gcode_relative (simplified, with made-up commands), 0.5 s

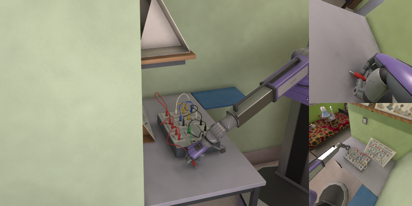R 842 -78 809, -9 -33 -94, 99 -15 -4, 0, tips 18 36 104, 19 60 104, 6 36 87, -9 32 79, -18 32 70. Base. Camera 1866 964 1928, -53 -71 -47, -80 60 0

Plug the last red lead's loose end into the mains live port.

G91 G1 X0.4 Y-0.4 Z0.9
M100 (thumb) 0.8 2.2 -3.1
M100 (index) 0.7 -4.3 -2.9
M100 (middle) 0.2 -1.9 -4.7
M100 (ring) 0.1 -0.4 -2.9
M100 (little) 1.2 -1.4 -5.1
